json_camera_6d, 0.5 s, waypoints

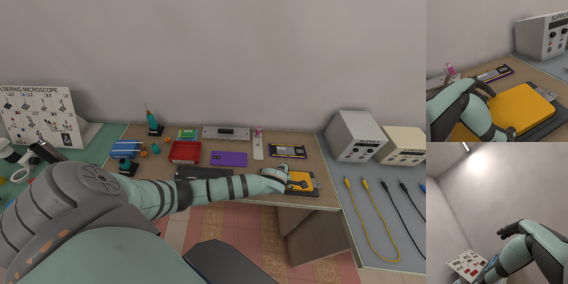R 497 390 290, 55 -70 46, 74 15 -65, 81, tips 13 -10 103, 18 89 104, 3 90 105. L 302 145 679, 57 59 58, -12 75 -64, 42, tips 13 -4 102, 13 -79 100, 5 -38 53. Base. Head 37 45. Camera 658, -5 -65 -76
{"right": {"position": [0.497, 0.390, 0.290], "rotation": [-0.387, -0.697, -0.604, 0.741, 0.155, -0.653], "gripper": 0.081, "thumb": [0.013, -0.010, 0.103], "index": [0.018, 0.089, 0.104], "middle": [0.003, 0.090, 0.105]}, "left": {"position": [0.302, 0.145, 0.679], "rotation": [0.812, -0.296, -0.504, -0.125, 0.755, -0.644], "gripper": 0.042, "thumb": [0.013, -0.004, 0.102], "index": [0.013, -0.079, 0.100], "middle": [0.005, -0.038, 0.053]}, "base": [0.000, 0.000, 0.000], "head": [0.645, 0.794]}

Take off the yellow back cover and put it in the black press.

{"right": {"position": [0.497, 0.390, 0.290], "rotation": [-0.387, -0.697, -0.604, 0.741, 0.154, -0.653], "gripper": 0.081, "thumb": [0.013, -0.010, 0.103], "index": [0.018, 0.089, 0.104], "middle": [0.003, 0.090, 0.105]}, "left": {"position": [0.301, 0.141, 0.676], "rotation": [0.812, -0.299, -0.501, -0.118, 0.757, -0.643], "gripper": 0.027, "thumb": [0.015, -0.036, 0.092], "index": [0.016, -0.043, 0.091], "middle": [0.005, -0.038, 0.053]}, "base": [0.000, 0.000, 0.000], "head": [0.644, 0.793]}
